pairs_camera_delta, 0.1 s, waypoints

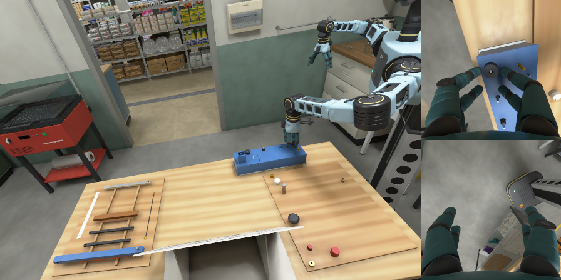R 704 -487 1371, 14 79 59, 57 42 -70, 112, tips 19 -66 131, 19 66 131, -19 66 131, -19 -66 131. L 395 11 1049, 14 79 60, -10 61 -79, 29, tips 19 23 131, 19 -23 131, -19 -22 131, -19 22 131. Base. Camera 770, -14 -79 -60

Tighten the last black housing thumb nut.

R: position x=+0 y=+1 z=+0 rotation rx=+0.1 ry=+0.1 rz=+0.3 index index_x=+0 index_y=+0 index_z=+0 | L: position x=+0 y=+1 z=-1 rotation rx=-0.2 ry=-1.5 rz=-0.9 grip=+1 thumb thumb_x=+0 thumb_y=+0 thumb_z=+0 index index_x=+0 index_y=+0 index_z=+0 middle middle_x=+0 middle_y=+1 middle_z=+0 ring ring_x=+0 ring_y=-1 ring_z=+0 | base forward=+0 left=+0 turn_left=+0.0
